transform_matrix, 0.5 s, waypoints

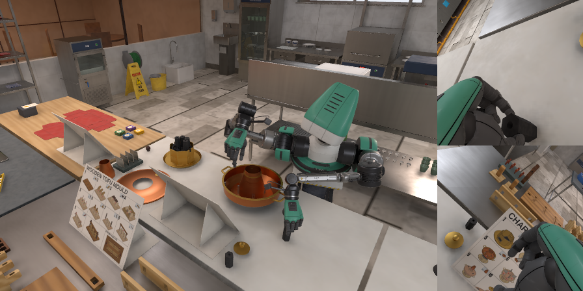R 542 -350 338, 1 0 -100, 98 -17 1, 28, tips 15 17 124, 15 77 125, 7 43 74, -10 40 66, -21 39 60. L 579 -111 57, 0 0 -100, -96 -29 0, 15, tips 15 -25 124, 15 -65 125, 7 -44 71, -10 -41 63, -21 -39 57. Base. Camera 1540 -89 981, -83 -29 -48, -33 95 0
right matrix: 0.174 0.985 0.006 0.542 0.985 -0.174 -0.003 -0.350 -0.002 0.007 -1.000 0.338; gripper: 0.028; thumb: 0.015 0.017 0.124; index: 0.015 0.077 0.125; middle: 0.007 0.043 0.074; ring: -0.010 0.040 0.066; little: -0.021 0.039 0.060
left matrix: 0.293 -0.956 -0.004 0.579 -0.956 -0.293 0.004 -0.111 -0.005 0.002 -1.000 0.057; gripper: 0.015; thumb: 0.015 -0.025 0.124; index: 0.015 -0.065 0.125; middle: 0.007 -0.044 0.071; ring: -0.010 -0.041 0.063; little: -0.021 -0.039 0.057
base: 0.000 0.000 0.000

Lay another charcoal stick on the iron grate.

right gripper: 0.029; index: 0.015 0.076 0.125; ring: -0.010 0.040 0.065; little: -0.021 0.039 0.059
left matrix: 0.270 -0.963 0.004 0.588 -0.963 -0.270 0.001 -0.106 0.000 -0.004 -1.000 0.111; gripper: 0.000; thumb: 0.016 -0.039 0.120; index: 0.017 -0.051 0.121; middle: 0.007 -0.044 0.065; ring: -0.010 -0.041 0.057; little: -0.020 -0.039 0.053
